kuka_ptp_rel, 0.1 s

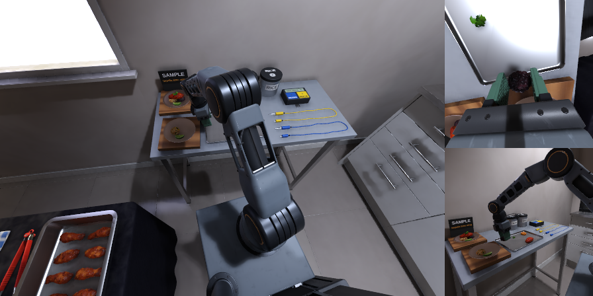R joints -11 40 85 -13 62 119, 562 58 62, -8 -22 -97, -98 21 3, 42. Torso joints 479. Base. Camera 8 146 645, 54 -16 -83, -28 -96 0

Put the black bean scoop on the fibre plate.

PTP_REL {A1 -2.31, A2 -0.45, A3 -0.76, A4 -0.18, A5 0.48, A6 -4.32}
GRIP(39.6)
